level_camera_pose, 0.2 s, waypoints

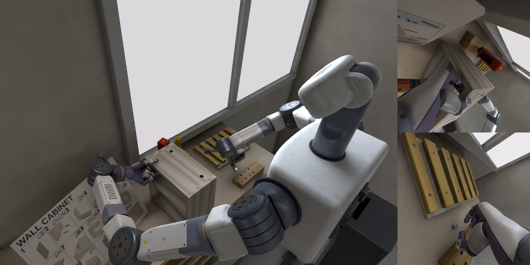R 221 990 942, 31 94 -13, 30 3 95, 11, tips 17 28 107, 17 66 108, 6 43 74, -10 40 66, -22 39 59. L -141 782 746, 87 -20 45, -13 -98 -17, 11, tips 16 -32 124, 24 -58 125, 7 -57 124, -10 -43 56, -22 -41 51. Base. Camera 1031, 2 64 77, 100 -4 0
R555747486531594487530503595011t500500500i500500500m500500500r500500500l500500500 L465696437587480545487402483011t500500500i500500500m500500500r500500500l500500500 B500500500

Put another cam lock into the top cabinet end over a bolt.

R557749486532594490529500596011r501500500 L465697437587481545487402483000t500464483i497514494m499509495
